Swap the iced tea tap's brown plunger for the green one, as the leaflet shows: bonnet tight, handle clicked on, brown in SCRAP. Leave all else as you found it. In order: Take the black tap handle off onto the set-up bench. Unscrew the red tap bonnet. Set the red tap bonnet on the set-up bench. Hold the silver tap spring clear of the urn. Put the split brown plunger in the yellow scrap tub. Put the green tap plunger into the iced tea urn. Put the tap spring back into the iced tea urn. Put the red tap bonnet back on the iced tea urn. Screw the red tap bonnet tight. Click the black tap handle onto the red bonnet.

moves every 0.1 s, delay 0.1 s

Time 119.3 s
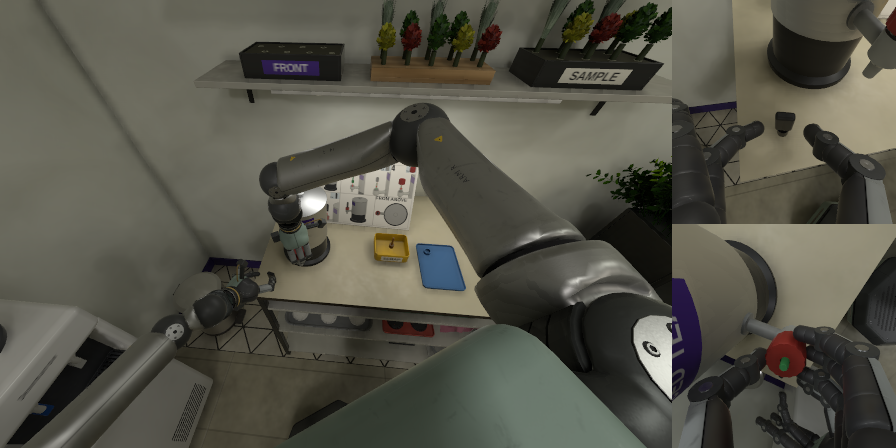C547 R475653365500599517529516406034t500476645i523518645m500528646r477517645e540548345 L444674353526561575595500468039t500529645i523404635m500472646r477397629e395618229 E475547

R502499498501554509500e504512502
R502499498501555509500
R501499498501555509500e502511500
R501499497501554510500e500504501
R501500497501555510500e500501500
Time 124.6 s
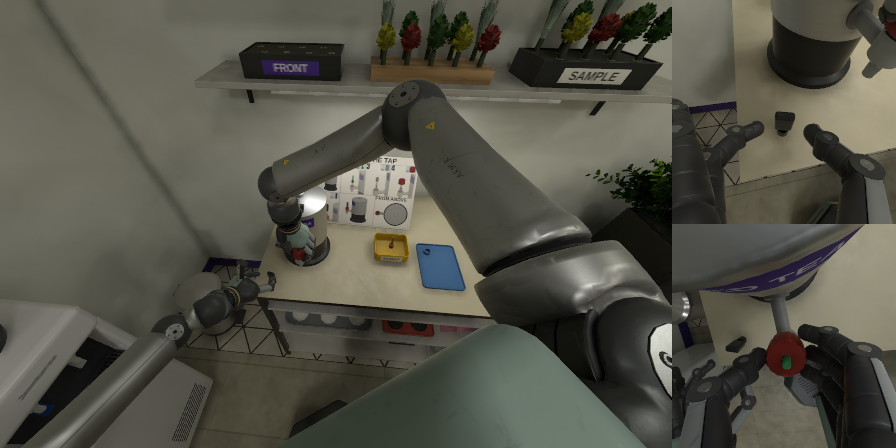C547 R474653364500599517599503485036t500475645i523522646m500528647r477522646e535540343 L444674353526561575595500468039t500529645i523404635m500472646r477397629e395618229 E475547

R501499500501546508500t500511496i500497498m500490498r500496498
R501499500500553509500t500512496i500496499m500489498r500495499
R502500500500554510500t500512496i500496499m500488498
R502500499501554510500t500512496i500497500r500497500
R502499499501555510500i500497500e505514502
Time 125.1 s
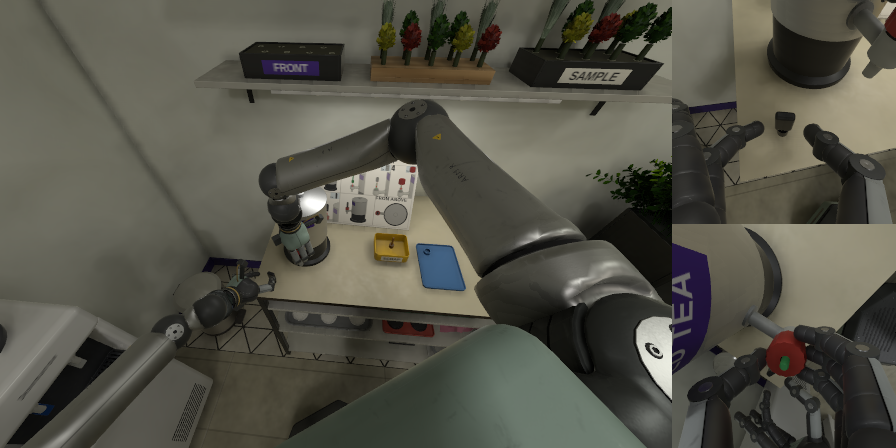C547 R475653365500599517549515414034t500476644i523518645m500528646r477518645e539547344 L444674353526561575595500468039t500529645i523404635m500472646r477397629e395618229 E475547

R502499499501555510500t500513496
R502499498501554510500
R502500498501555510500
R502500498501552509500e500511501
R501500498500539507500e499502500
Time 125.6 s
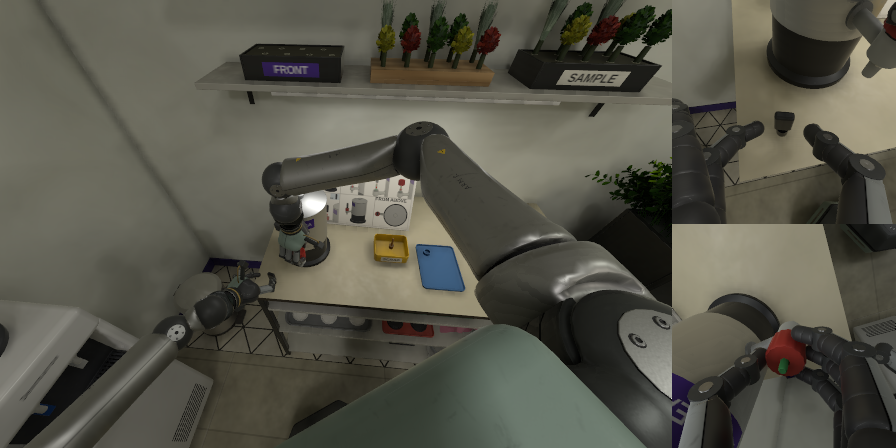C547 R475654365500598517449515415033t500476645i523516645m500528647r477516645e543556345 L444675353526561575595500467039t500529645i523404635m500472646r477397629e395618229 E475547

R501499498500525504500e496497500
R501499498501519503500
R500500497501518503500m500486497
R500500498500518503500
R500500498500517503500e497503500
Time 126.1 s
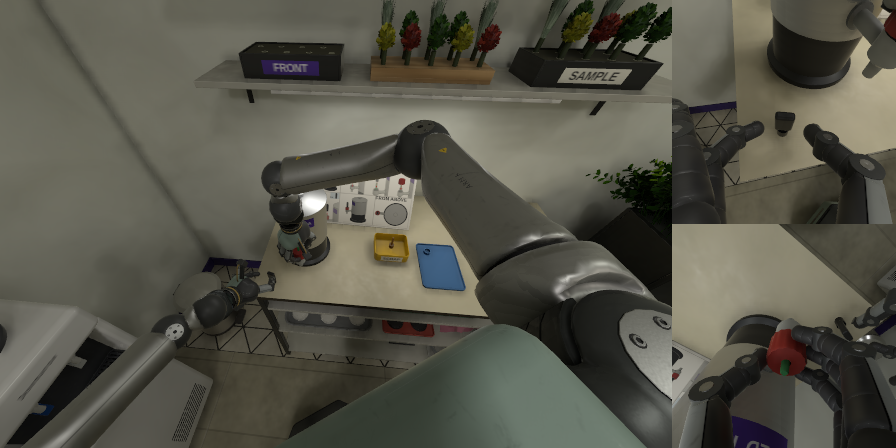C547 R475653364500598518415509447033t500477645i523516645m500528647r477516645e543555345 L444674353526561575595500468039t500529645i523404635m500472646r477397629e395618229 E475547

R500500498500517503500e498496499
R500499498500518503500e497494499
R500500498500518504500
R500500498501518504500
R500499498501518503500
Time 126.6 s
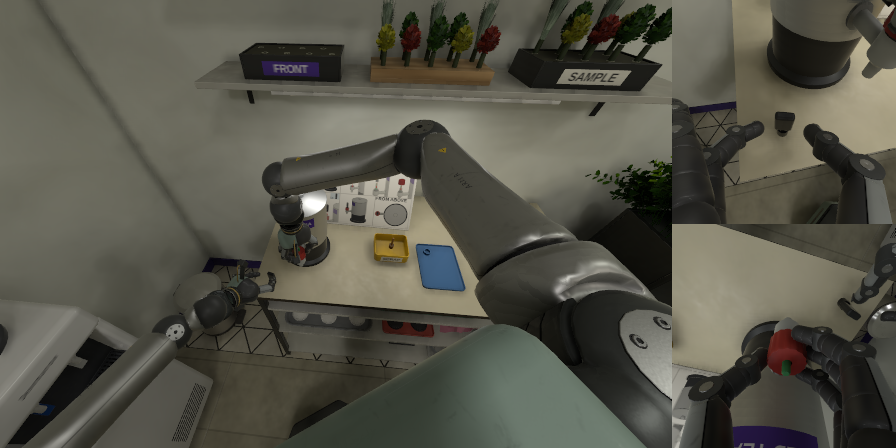C547 R476653364500599517402504479033t500478644i523516645m500528647r477516645e543555345 L444675353526561575595500467039t500529645i523404635m500472646r477397629e395618229 E475547

R499500498500520504500e497503500
R499500498500533506500e497497500 Le500501501
R499499497500546509500e498498500
R499500497501552510500e499501500
R499500498501550509500t500510497i500498499m500485496r500499499
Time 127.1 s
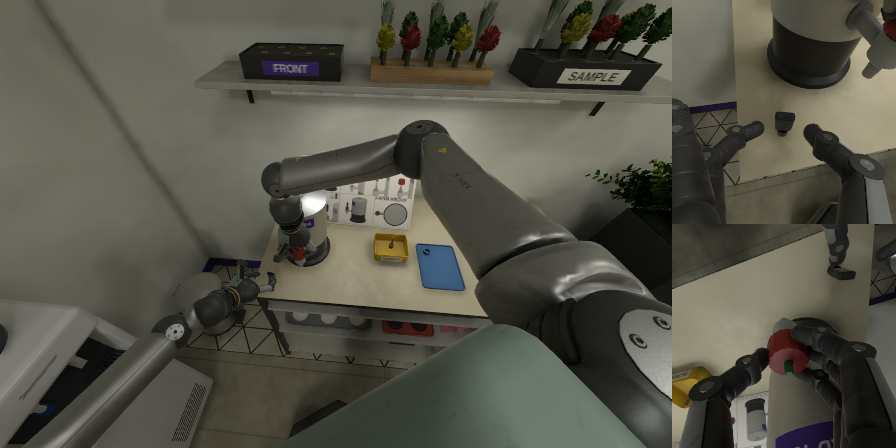C547 R476653364500598517413492549032t500479644i523516645m500529648r477517645e543555345 L444675353526560575595500467039t500529645i523404635m500472646r477397629e395618229 E475547

R499499499500531506500
R499499500500511503500e499499500
hold
hold
Rt500507499i500499500m500488497
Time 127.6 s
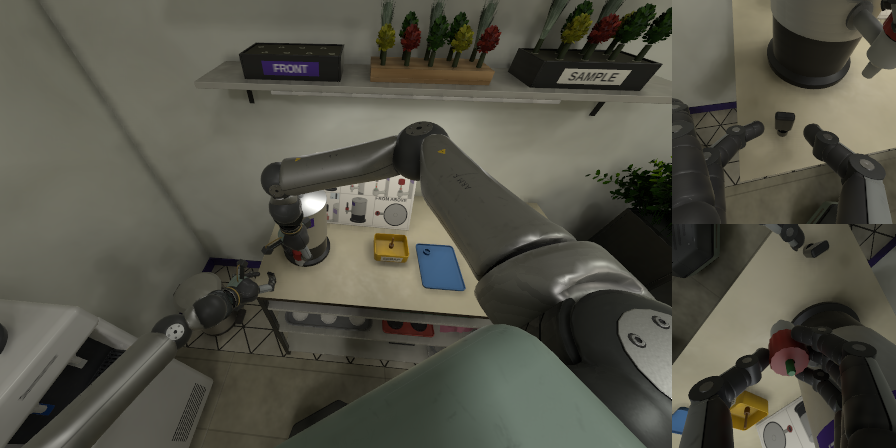C547 R476653364500599517431488571032t500479644i523516645m500529648r477517645e543556346 L444674353526560575595500468039t500529645i523404635m500472646r477397629e395618229 E475547

R499498500501497500500t500502500i500499500m500496499r500499500
R499498500501495500500t500499500i500501500m500501500r500501500
R499498500501493500500
R499499501501488499500t500500499i500502500m500501500r500502500
R499499501500481497500t500500499i500502500m500502500r500502500
R499499501500467494500t500498500i500504500m500504500r500504500
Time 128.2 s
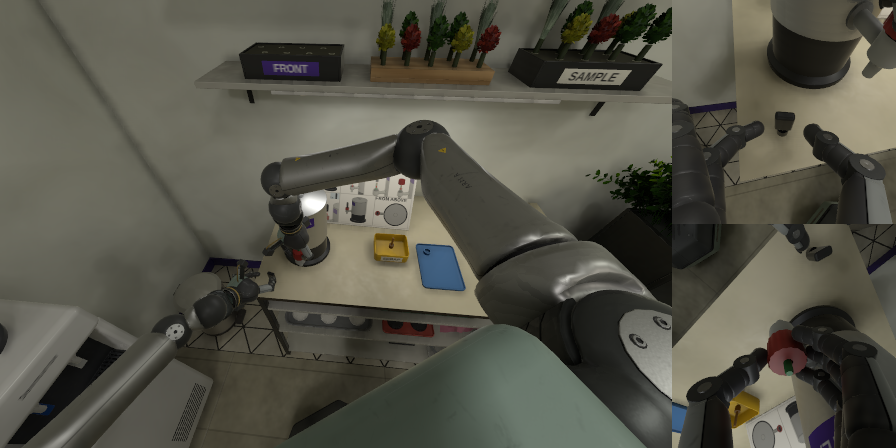C547 R475653364500598517423489563036t500476644i523517645m500530648r477518645e543555346 L444674353526561575595500468039t500529645i523404635m500472646r477397629e395618229 E475547

R500499500500453492500t500494500i500510501m500506500r500510501
R500499500500447491500t500493500i500511501m500503499r500510501e495487499
R501499500500446491500t500493500i500509501m500500499r500508501
R501498500500446491500t500496501m500497499r500504501e493486498
R501499499500447491500t500499501r500502501
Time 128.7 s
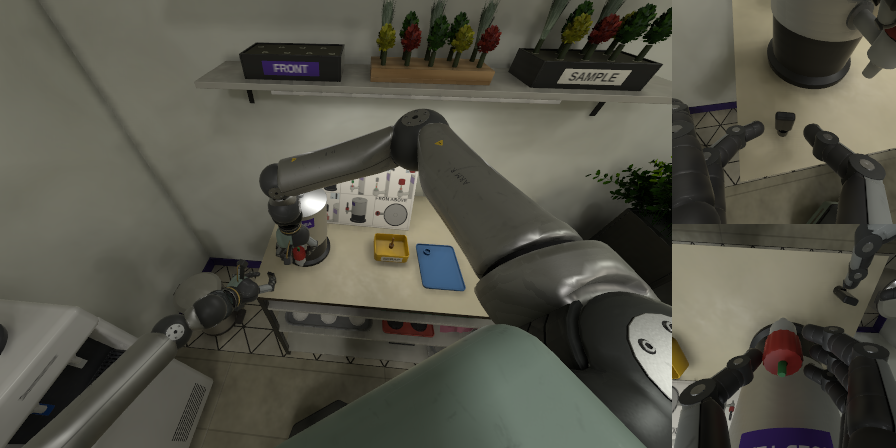C547 R475653364500599517401502486048t500468644i523528646m500534647r477528646e541550345 L444675353526561575595500468039t500529645i523404635m500472646r477397629e395618229 E475547

R501499499500446491500m500498500e489484496
R501499499500447491500t500501500
R501498499500447490500m500499500
R501499499500447490500
R501499499500447491500e495494498
